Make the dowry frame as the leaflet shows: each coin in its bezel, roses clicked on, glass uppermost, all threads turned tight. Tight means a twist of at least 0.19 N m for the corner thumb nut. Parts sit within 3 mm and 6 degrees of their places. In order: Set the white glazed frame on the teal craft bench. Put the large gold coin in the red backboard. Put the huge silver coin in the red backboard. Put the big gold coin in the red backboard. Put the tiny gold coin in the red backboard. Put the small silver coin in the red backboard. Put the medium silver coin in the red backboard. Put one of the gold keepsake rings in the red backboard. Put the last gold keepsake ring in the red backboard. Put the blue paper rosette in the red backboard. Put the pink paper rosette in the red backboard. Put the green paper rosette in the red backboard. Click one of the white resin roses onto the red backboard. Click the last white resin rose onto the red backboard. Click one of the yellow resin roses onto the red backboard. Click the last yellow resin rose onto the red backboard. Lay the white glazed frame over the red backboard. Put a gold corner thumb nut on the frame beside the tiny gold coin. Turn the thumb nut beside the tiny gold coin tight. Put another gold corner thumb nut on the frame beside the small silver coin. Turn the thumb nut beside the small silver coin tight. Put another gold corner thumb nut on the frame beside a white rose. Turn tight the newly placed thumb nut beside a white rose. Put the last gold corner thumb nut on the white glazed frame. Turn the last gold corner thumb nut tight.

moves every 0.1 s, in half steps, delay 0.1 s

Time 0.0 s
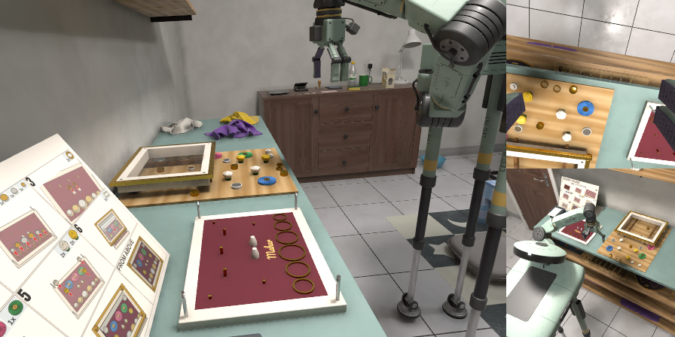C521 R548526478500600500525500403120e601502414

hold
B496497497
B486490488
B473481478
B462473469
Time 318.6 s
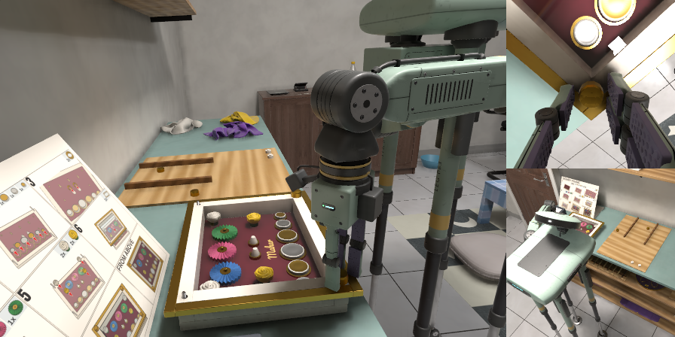C521 R527580348500600501555500584033e609521386

R500500500500476500500
R500500500
R500500500500500500467
hold
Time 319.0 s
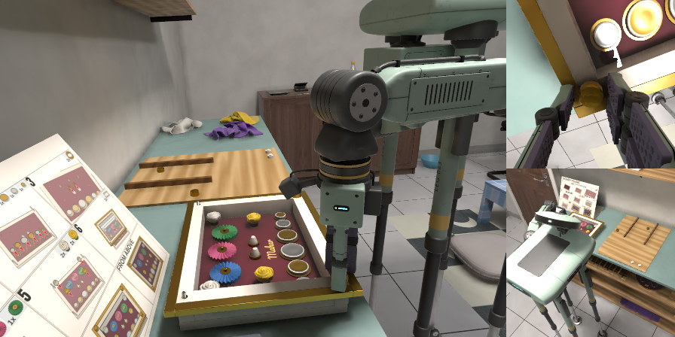C521 R527580348500600500529500596033e609523385

hold
hold
hold
hold
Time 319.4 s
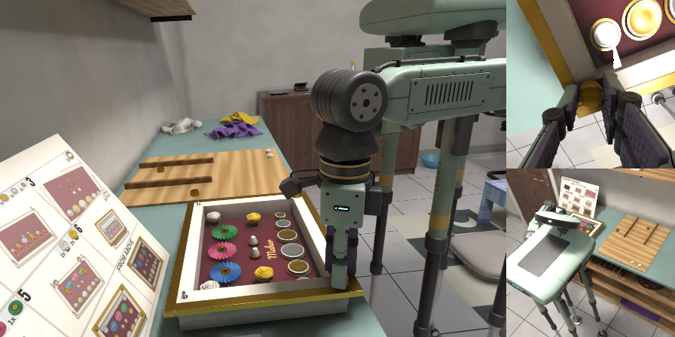C521 R527580348500600500530500596023e609523385

hold
hold
hold
hold
R498500500500546500500
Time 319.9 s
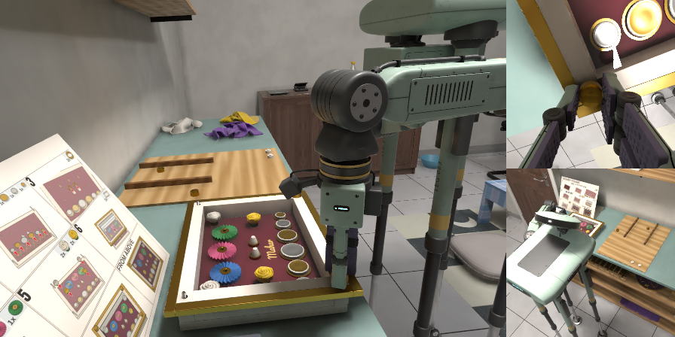C521 R527580348500600500530500596023e609523385

R498500500500594500500
R500500500500612500500e502526492
R500500500500610500500
R500500500500614500500e501522494
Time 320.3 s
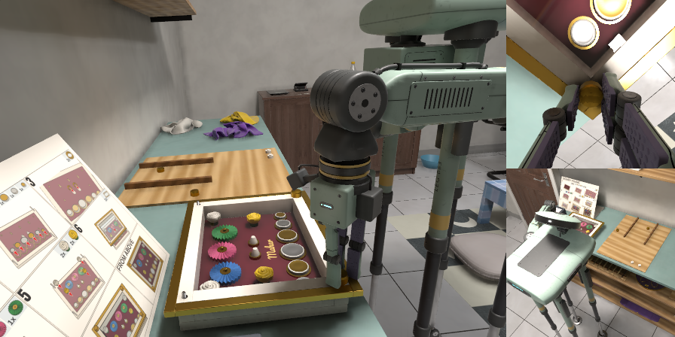C521 R527580348500600500574500567023e610527384

R500500500500614500500
R500500500500612500500e501518496
R500500500502612500500
R500500500502612500500e501520496
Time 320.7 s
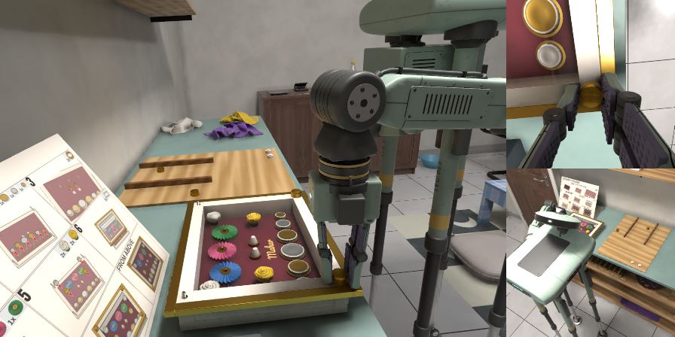C521 R527580348500600500599500489023e610532383

R500500500500610500500
R500500500500612502500e499518496
R500500500500612502500
R500500500500612500500e498508498
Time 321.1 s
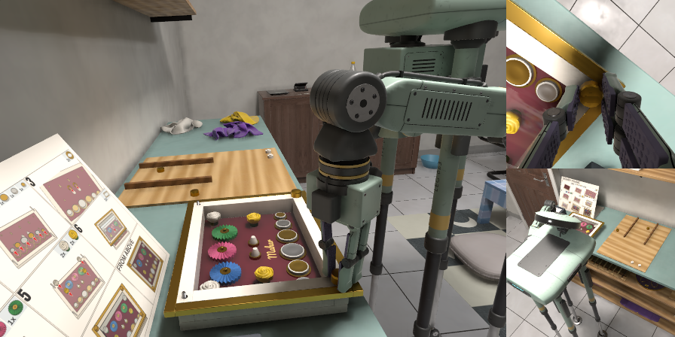C521 R527580348500600500559500419023e609536381

R500502498500612500500e503482505
R500502498500614500500e503482505
R500502498500610500500
R500502498500612500500e497518495
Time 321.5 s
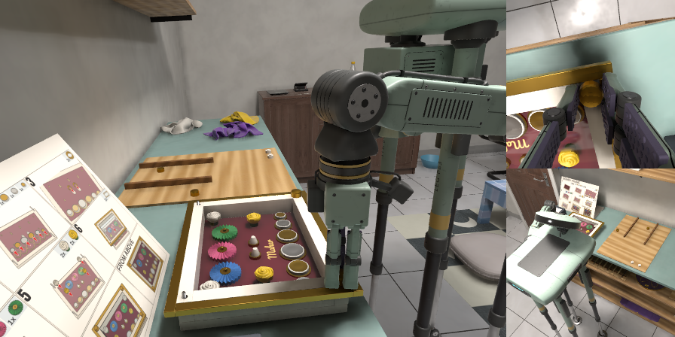C521 R527580348500600500479500402023e609535382

R498502498500606500500e498498500
R498502498500582500500e501478504
R498502498500554500500
R500500498500542500500
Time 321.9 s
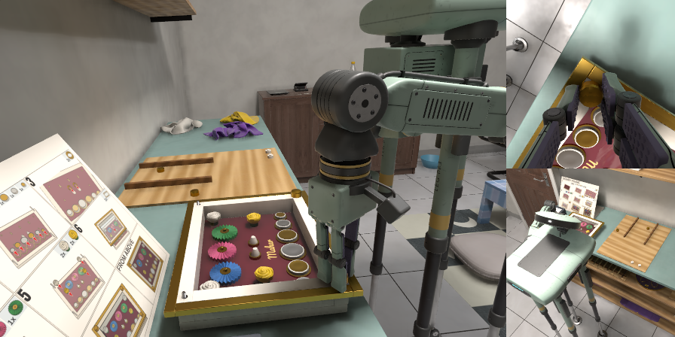C521 R527580348500600500418500442022e610535382

R498500498500540500500
R498500498500540500500e500502500
R498500498500538500500
R498500498498528500500
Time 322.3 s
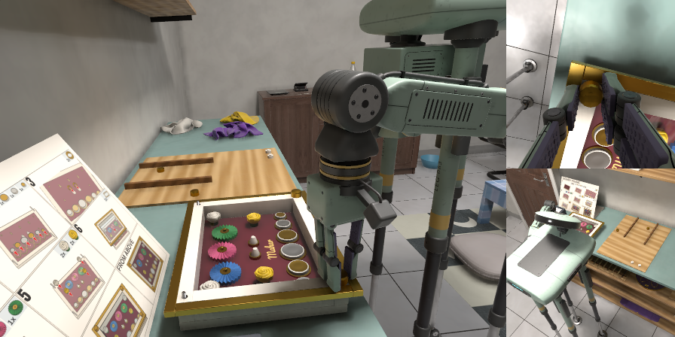C521 R527580348500600501405500470022e609536382

R498500498498520500500
R498500498500516502500
R498500498500514502500
R500500500500496500500
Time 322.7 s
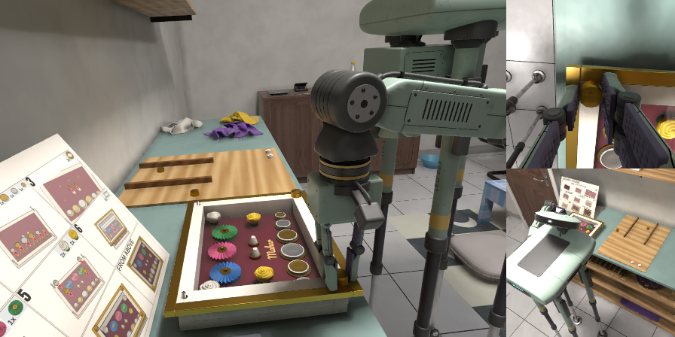C521 R527580348500600501401500486023e609537381

hold
hold
hold
hold
R500500500500498500512
